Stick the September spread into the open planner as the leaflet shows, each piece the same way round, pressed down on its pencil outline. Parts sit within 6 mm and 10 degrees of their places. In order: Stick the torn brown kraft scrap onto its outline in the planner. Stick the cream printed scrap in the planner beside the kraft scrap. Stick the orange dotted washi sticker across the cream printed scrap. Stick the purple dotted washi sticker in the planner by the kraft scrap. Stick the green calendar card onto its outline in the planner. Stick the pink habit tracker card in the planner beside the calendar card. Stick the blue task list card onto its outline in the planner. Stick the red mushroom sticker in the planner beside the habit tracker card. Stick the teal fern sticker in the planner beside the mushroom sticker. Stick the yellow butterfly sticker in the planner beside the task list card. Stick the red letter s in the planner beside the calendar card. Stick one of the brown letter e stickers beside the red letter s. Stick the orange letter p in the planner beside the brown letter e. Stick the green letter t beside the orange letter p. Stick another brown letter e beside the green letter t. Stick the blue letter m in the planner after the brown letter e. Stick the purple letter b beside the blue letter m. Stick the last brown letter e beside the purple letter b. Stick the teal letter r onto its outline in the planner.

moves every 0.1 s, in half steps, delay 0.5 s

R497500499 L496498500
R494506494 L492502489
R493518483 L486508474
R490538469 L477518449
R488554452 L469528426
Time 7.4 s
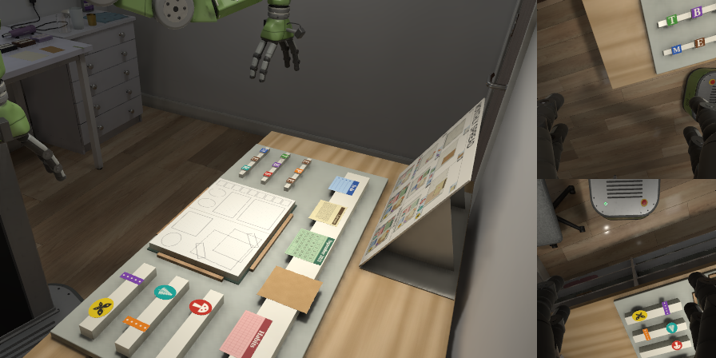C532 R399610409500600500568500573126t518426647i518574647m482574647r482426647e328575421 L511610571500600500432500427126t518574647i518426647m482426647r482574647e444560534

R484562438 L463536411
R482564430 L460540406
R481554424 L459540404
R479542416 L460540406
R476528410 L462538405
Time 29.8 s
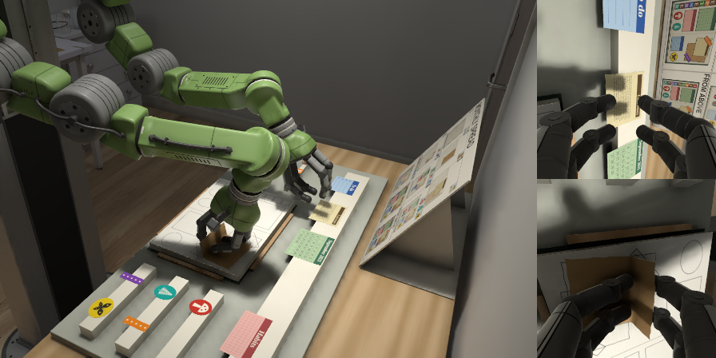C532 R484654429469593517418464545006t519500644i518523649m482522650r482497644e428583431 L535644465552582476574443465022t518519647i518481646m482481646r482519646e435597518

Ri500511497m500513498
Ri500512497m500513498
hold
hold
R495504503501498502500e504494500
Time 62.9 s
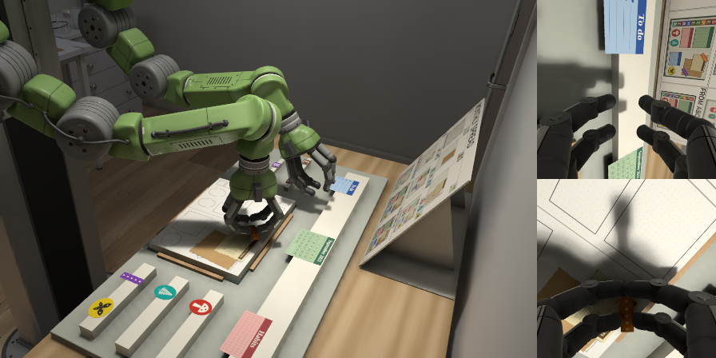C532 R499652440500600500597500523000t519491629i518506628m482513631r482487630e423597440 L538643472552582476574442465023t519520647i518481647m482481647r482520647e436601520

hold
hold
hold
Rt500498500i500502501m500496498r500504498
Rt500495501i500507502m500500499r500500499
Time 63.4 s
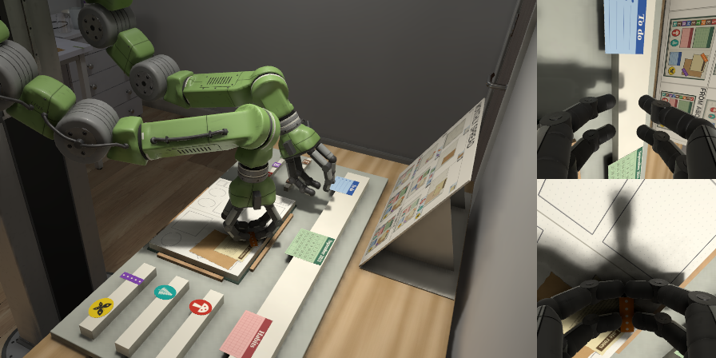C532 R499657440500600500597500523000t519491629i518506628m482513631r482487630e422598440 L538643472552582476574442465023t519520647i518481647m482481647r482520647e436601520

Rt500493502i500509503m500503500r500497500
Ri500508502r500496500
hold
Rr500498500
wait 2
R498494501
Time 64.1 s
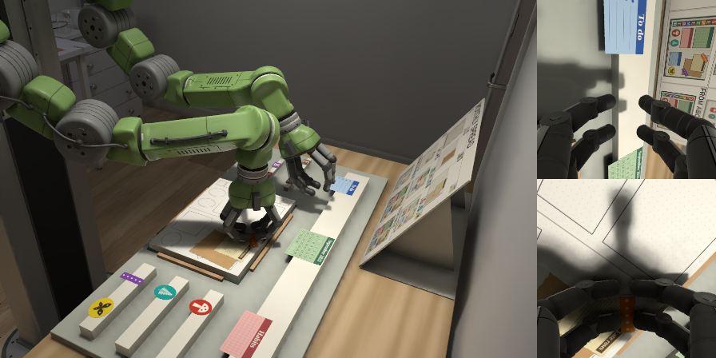C532 R499657440500600500597500523011t519486630i518512630m482514630r482486630e422599440 L538643472552582476574442465023t519520647i518481647m482481647r482520647e436601520

R498492501
R497490499
R496492497
R487494498498500508500
R481498499495500516500
R487502500498500513500
R494508501
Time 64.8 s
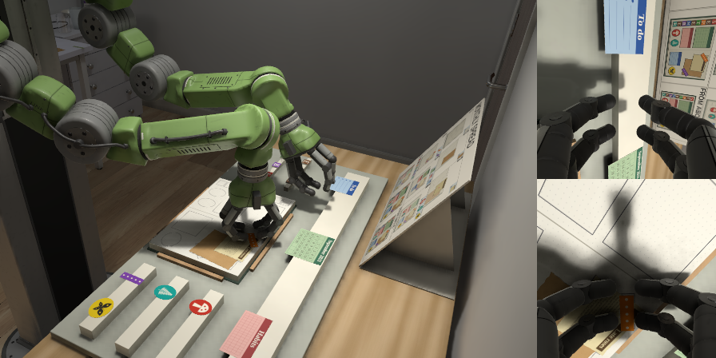C532 R499656440500600500597500523016t519484631i518516631m482516631r482484630e422598440 L538643472552582476574442465023t519520647i518481647m482481647r482520647e436601520

R497510499
R497508499
hold
hold
Rm500501501
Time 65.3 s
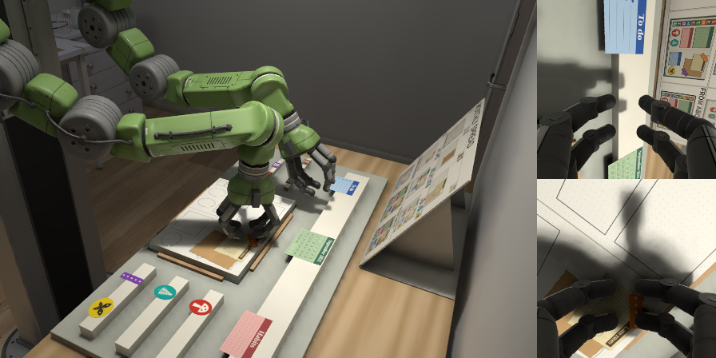C532 R497655440493600498597507522016t519484631i518516631m482516631r482484630e424596440 L538643472552582476574442465023t519520647i518481647m482481647r482520647e436601520

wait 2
R495486498i500501500m500502502
R488470495501498502500
R477460487500492500500m500501501
R461464478499484498500
R444478469499474498500m500500499
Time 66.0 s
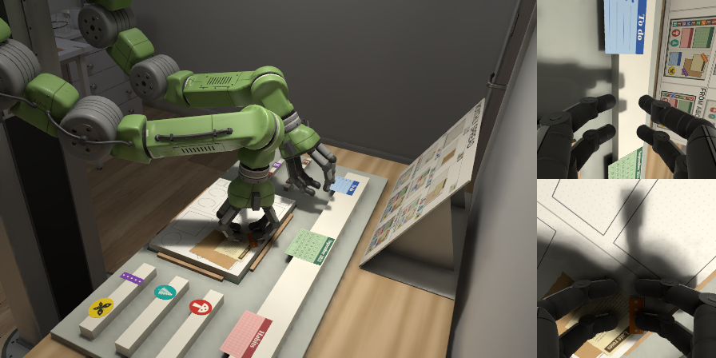C532 R496657440492600498597508523016t519484631i518516631m482515630r482484630e424597440 L538643472552582476574442465023t519520647i518481647m482481647r482520647e436601520

R431490460502468499500
R423498455502466499500e430510488 Le502502499
R422500454502466499500
R422500454502464499500
R423502455499464498500
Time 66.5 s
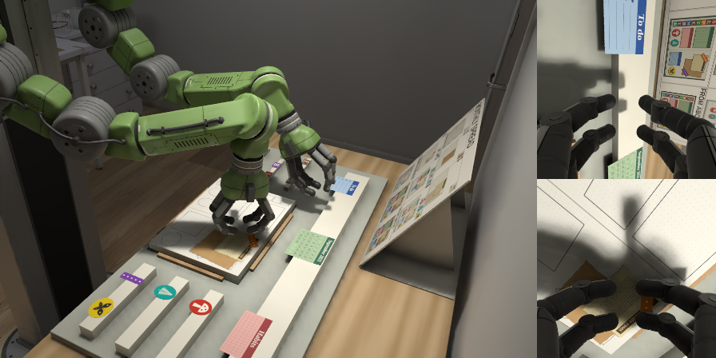C532 R493651438493600498596508527017t519484631i518517631m482517631r482484630e419597439 L538644472552582475574443465023t519520647i518481647m482481647r482520647e436601520

R423500455499464498500
R422500454502464499500
R422500454502464499500
R423502455502464499500
R424500457502466499500
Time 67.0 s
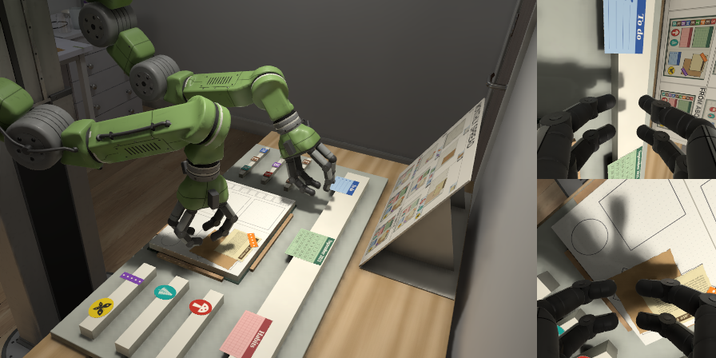C532 R473649426496600498582504556017t519484631i518517631m482517630r482484630e400601436 L538643472552582475574442465023t519520647i518481647m482481647r482520647e436601520

R430500459501468502500
R444500469501474502500
R462500480500482500500
R480502488
R493500495
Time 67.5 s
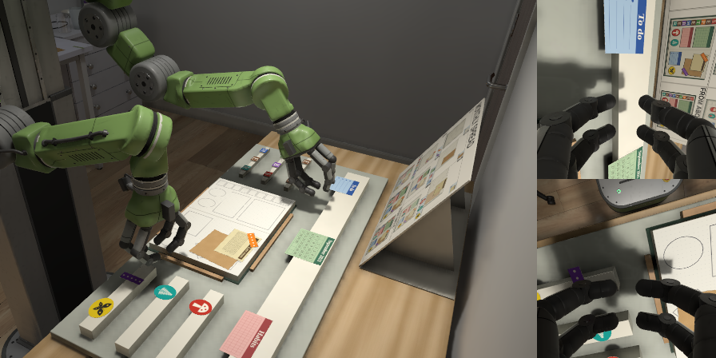C532 R453649413500600499560501580017t519484631i518517631m482517630r482484630e381602437 L538643472552582475574442465023t519520647i518481647m482481647r482520647e436601520

hold
hold
hold
hold
hold
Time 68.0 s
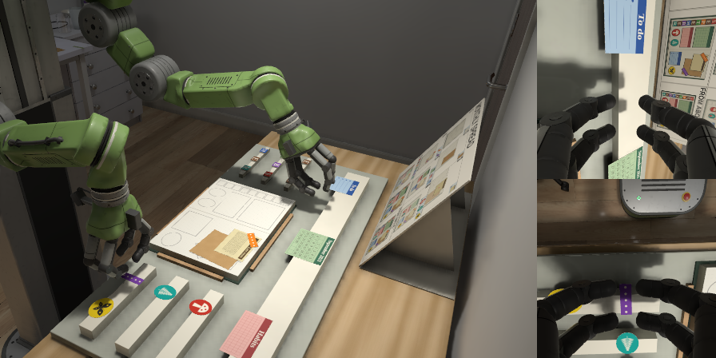C532 R441649406501600500543499590017t519484631i518517631m482517630r482484630e373601440 L538643472552582476574442465023t519520647i518481647m482481647r482520647e436601520

R497500504
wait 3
R500516500500498500500
R501532497
R499534498
R500526500
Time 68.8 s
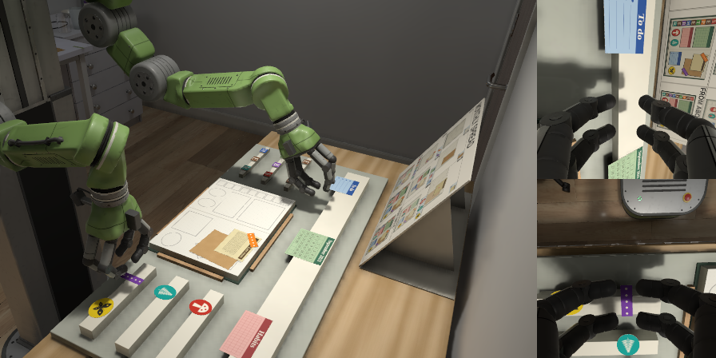C532 R441649406500600500543500590017t519484631i518517631m482517630r482484630e373601440 L538643472552582476574442465023t519520647i518481647m482481647r482520647e436601520

R498516501
hold
R498500501
hold
Rt500503500i500497500m500498501r500502501
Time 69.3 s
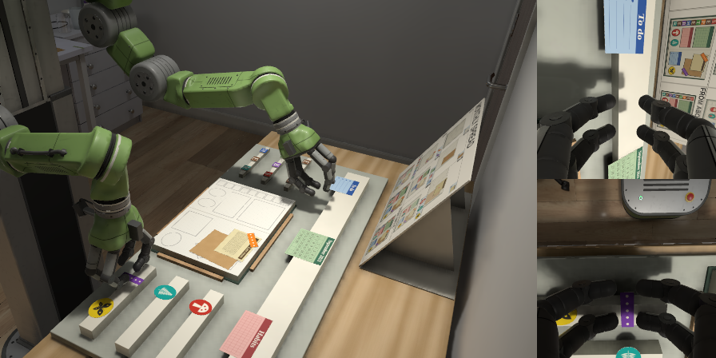C532 R441655406500600500542500591017t519484631i518517631m482517630r482484630e373603440 L538643472552582476574442465023t519520647i518481647m482481647r482520647e436601520

Rt500505500i500495500m500496501r500504501
hold
Rt500504500i500495500m500495500r500505500
Rt500500499i500498499m500498499r500502499
Rt500502498i500495497m500495497r500505497
Rm500495497r500506497
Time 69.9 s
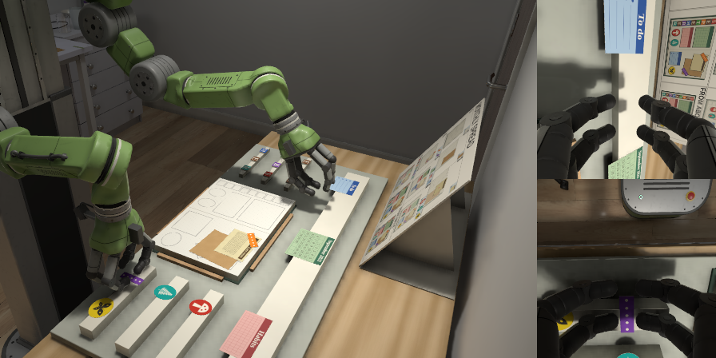C532 R441657406500600500542500591014t519485631i518516631m482516630r482484630e373603440 L538643472552582476574442465023t519520647i518481647m482481647r482520647e436601520

Ri500496498
hold
Rt500501500
R498498501
R498492501
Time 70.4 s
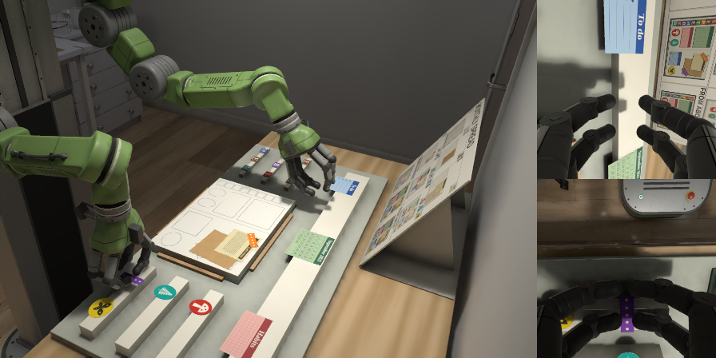C532 R441657406500600500542500591004t519489630i518509629m482513630r482487630e373603440 L538643472552582476574442465023t519520647i518481647m482481647r482520647e436601520

R498486501
R501476502
R502470504500504500500
R510474510500510500500
R521482518500518500500
R532490526500526500500
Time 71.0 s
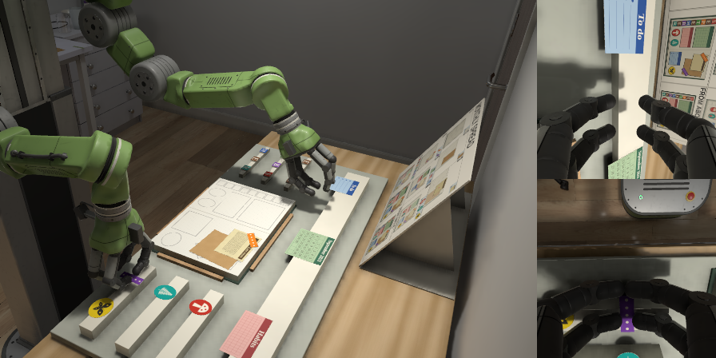C532 R441656406500600500542500591000t519491629i518507628m482513630r482487631e373603440 L538643472552582476574442465023t519520647i518481647m482481647r482520647e436601520

R540496531501532502500
R543500533502536499500
R544500535502536499500
R542500536500536500500
R542498534500536500500
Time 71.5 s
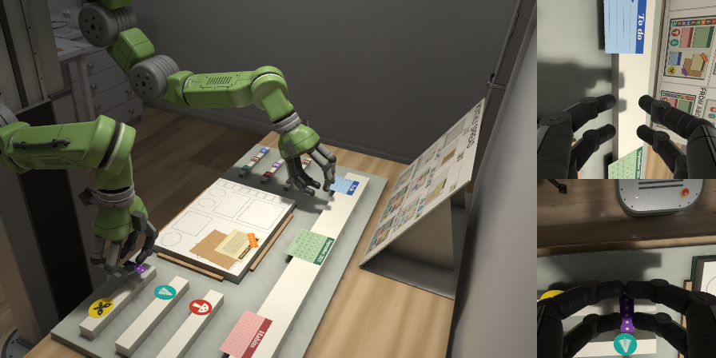C532 R444650408500600500549500587000t519491629i518507628m482513630r482487631e375602439 L538643472552582476574442465023t519520647i518481647m482481647r482520647e436601520

R542498534501536497500
R542498534501536497500
R543498533502536499500
R543500533500536500500
R539500534499534498500
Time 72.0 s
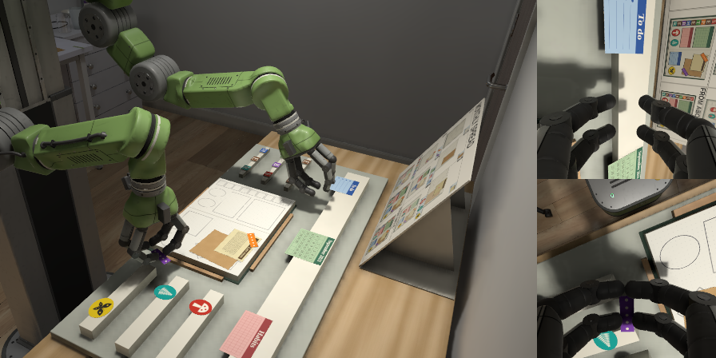C532 R455650417499600500574501567000t519491629i518507628m482513630r482487631e383603437 L538643472552582476574442465023t519520647i518481647m482481647r482520647e436601520

R534500529501530497500
R524506519502520499500
R513512511502512499500
R505510504
hold
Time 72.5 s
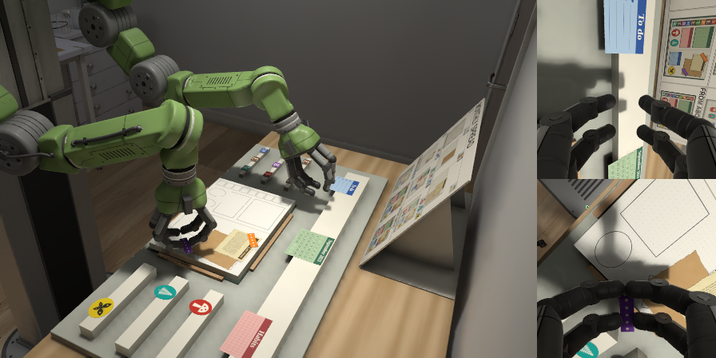C532 R466650425499600500591501542000t519491629i518507628m482513630r482487631e393604437 L538643472552582476574442465023t519520647i518481647m482481647r482520647e436601520

hold
hold
hold
R498498501
R498504501
